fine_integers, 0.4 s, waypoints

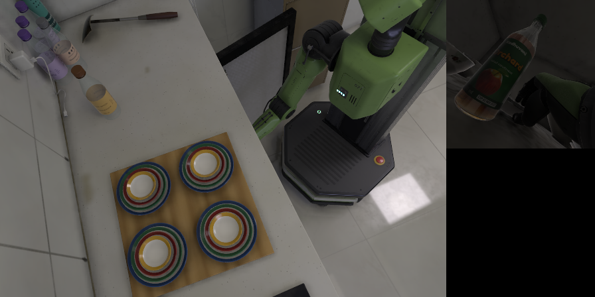R 667 -222 35, 81 -2 -58, 58 -2 81, 24, tips 15 27 125, 24 66 125, 6 67 125, -10 40 66. Base. Camera 714 230 1254, -19 -38 -90, -75 65 -11
66726,-22160,3530,16718,16261,8349,2437,1472,2705,12470,2372,6622,12548,600,6661,12538,-1006,4032,6640,0,0,0

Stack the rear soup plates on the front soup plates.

69284,-22113,3016,16770,16256,8320,2442,1462,2719,12469,2375,6616,12549,602,6654,12541,-1008,4031,6650,-2,0,-1
